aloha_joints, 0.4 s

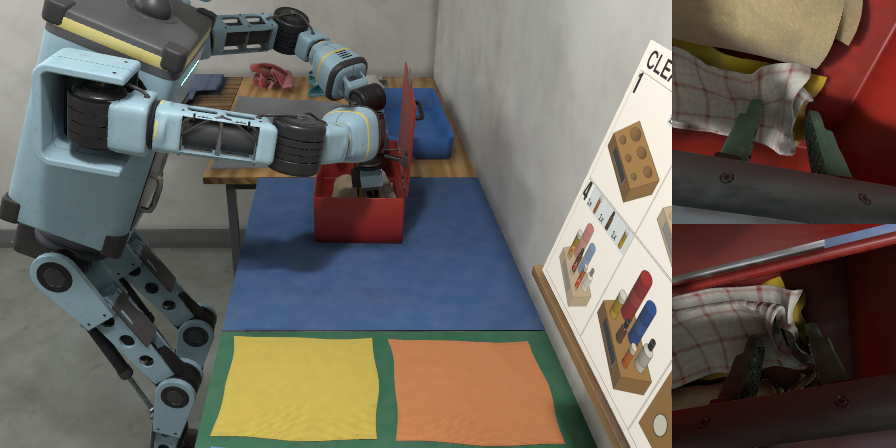R joints 102 -2 -99 66 -103 75 -109, 540 55 41, 12 0 -99, -1 -100 0, 40. L joints 111 42 -111 92 -97 64 -127, 543 252 40, 10 -1 -100, 0 100 -1, 40. Torso joints 434. Base. Camera 460 -1313 769, -1 87 -48, 100 1 0
[1.942, 0.735, -1.939, 1.607, -1.698, 1.110, -2.224, 0.37, 1.788, -0.030, -1.736, 1.145, -1.803, 1.309, -1.899, 0.37, 0.434, 0.000, 0.000, 0.000]

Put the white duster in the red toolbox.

[1.958, 0.744, -1.932, 1.620, -1.689, 1.127, -2.226, 0.52, 1.804, -0.024, -1.727, 1.162, -1.794, 1.324, -1.894, 0.52, 0.434, 0.000, 0.000, 0.000]
